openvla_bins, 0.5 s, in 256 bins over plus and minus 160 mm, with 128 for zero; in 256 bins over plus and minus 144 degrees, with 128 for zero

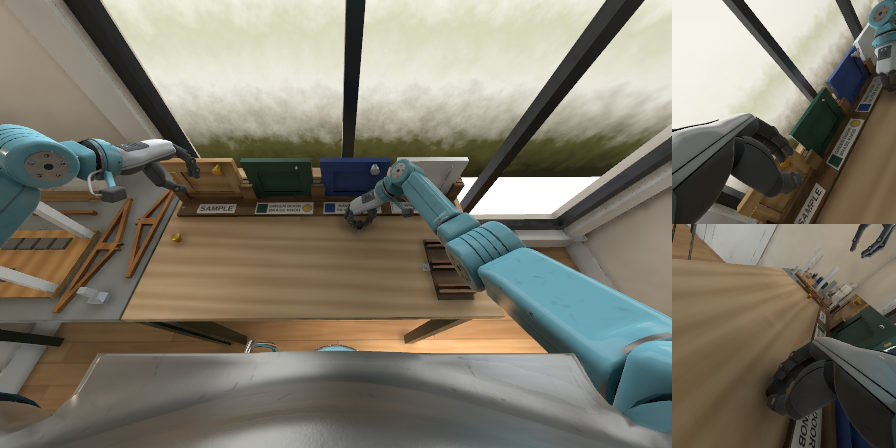R 78 -3 731, 0 56 83, -100 1 0, 20, tips 15 29 124, 24 64 125, 6 64 125. L -341 -100 511, 8 39 92, -37 87 -33, 25, tips 15 -27 124, 23 -67 125, 6 -67 125. Base. Head 0 56. Camera 630, 0 -56 -83

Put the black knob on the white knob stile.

128 111 103 128 128 128 13 128 128 128 128 128 128 128 128 128 128 128 128 128 128 128 67 128 128 128 128 128 128 128 128 128 128 128 128 128 128
